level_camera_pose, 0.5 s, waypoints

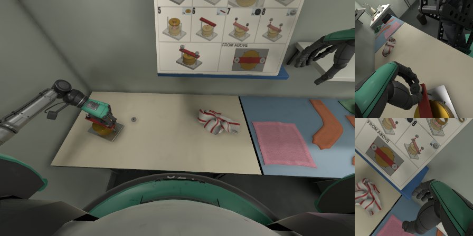R 394 237 325, -1 100 0, -14 0 99, 65, tips 15 7 124, 21 86 126, 4 86 125, -13 87 122, -28 89 109. L -345 538 328, 0 100 1, -98 0 18, 21, tips 17 -28 125, 24 -64 125, 6 -64 125, -10 -42 56, -22 -42 51. Base. Head 2 55. Camera 1431, 0 83 55, 100 0 0
R598559331499600500486500599065t500500500i500500500m500500500r500500500l500500500 L414635332500600501402500518021t500500500i500500500m500500500r500500500l500500500 B500500500 E500500

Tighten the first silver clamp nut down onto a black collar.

R599559331499600500486500599065r500501500 L414634332500600500415500553006t499481494i499508497m500505498r500498499
